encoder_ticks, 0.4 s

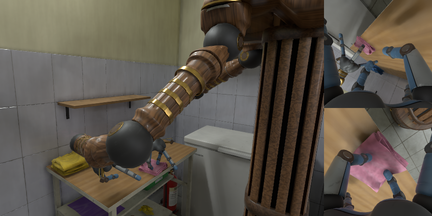R joints 25 63 -116 95 58 -70 -14, 539 3 31, 0 0 -100, -10 99 0, 50, tips 0 -34 179, 146 0 158, 0 35 179, -146 0 157. L joints 82 55 -108 92 99 -66 -85, 554 286 110, 0 -71 -71, 0 71 -71, 40, tips 0 29 179, 145 0 159, 0 -30 179, -146 0 158. Torso joints 523. Base. Camera -132 897 592, 56 -81 -17, -82 -58 3
2332,2760,730,3129,2710,1257,1893,50,0,-34,179,146,0,158,0,35,179,-146,0,157,2986,2672,815,3100,3178,1299,1076,40,0,29,179,145,0,159,0,-30,179,-146,0,158,523,0,0,2048

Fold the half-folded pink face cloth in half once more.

2339,2755,720,3151,2697,1250,1911,53,0,-36,179,146,0,158,1,37,179,-147,0,156,2986,2672,816,3100,3178,1299,1076,40,0,29,179,146,0,158,0,-31,178,-146,0,157,522,0,0,2048
